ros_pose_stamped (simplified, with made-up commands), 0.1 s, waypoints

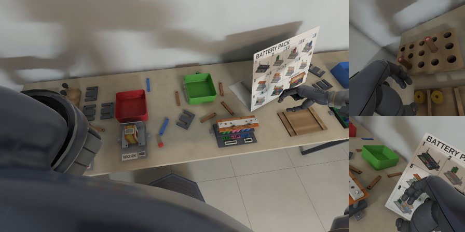R 603 -296 993, -8 32 -94, 55 80 23, 34, tips 15 22 124, 23 71 125, 6 71 125, -10 40 66, -21 39 59. L 108 815 920, 0 0 -100, -53 -84 0, 36, tips 15 -22 124, 24 -72 126, 6 -72 126, -10 -40 66, -21 -39 59. Base. Head 22 62. Camera 92 25 1557, 43 17 -88, 37 -93 0
right_pose: {position: {x: 0.6034, y: -0.2956, z: 0.9928}, orientation: {x: -0.279, y: -0.945, z: -0.145, w: 0.087}}
right_gripper: {position: 0.0342}
right_thumb: {thumb_x: 0.0151, thumb_y: 0.0221, thumb_z: 0.1242}
right_index: {index_x: 0.0234, index_y: 0.0713, index_z: 0.1252}
right_middle: {middle_x: 0.0063, middle_y: 0.0713, middle_z: 0.1252}
right_ring: {ring_x: -0.0097, ring_y: 0.0403, ring_z: 0.0657}
right_little: {little_x: -0.0212, little_y: 0.0390, little_z: 0.0592}
left_pose: {position: {x: 0.1085, y: 0.8153, z: 0.9200}, orientation: {x: 0.960, y: -0.278, z: 0.001, w: 0.000}}
left_gripper: {position: 0.0357}
left_thumb: {thumb_x: 0.0150, thumb_y: -0.0215, thumb_z: 0.1241}
left_index: {index_x: 0.0237, index_y: -0.0721, index_z: 0.1257}
left_middle: {middle_x: 0.0063, middle_y: -0.0723, middle_z: 0.1256}
left_ring: {ring_x: -0.0099, ring_y: -0.0403, ring_z: 0.0659}
left_little: {little_x: -0.0210, little_y: -0.0389, little_z: 0.0592}
base: {forward: 0.0000, left: 0.0000, turn_left: 0.000}
head: {pan: 0.380, tilt: 1.082}

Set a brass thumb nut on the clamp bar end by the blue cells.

right_pose: {position: {x: 0.6031, y: -0.2954, z: 0.9932}, orientation: {x: -0.279, y: -0.945, z: -0.146, w: 0.088}}
right_gripper: {position: 0.0333}
right_thumb: {thumb_x: 0.0153, thumb_y: 0.0227, thumb_z: 0.1243}
right_index: {index_x: 0.0233, index_y: 0.0707, index_z: 0.1252}
right_middle: {middle_x: 0.0062, middle_y: 0.0707, middle_z: 0.1251}
right_ring: {ring_x: -0.0098, ring_y: 0.0403, ring_z: 0.0656}
right_little: {little_x: -0.0209, little_y: 0.0396, little_z: 0.0586}
left_pose: {position: {x: 0.1078, y: 0.8148, z: 0.9070}, orientation: {x: 0.942, y: -0.336, z: 0.000, w: 0.001}}
left_gripper: {position: 0.0358}
left_thumb: {thumb_x: 0.0151, thumb_y: -0.0214, thumb_z: 0.1241}
left_ring: {ring_x: -0.0100, ring_y: -0.0403, ring_z: 0.0658}
left_little: {little_x: -0.0210, little_y: -0.0391, little_z: 0.0588}
base: {forward: -0.0001, left: 0.0001, turn_left: 0.000}
head: {pan: 0.381, tilt: 1.082}
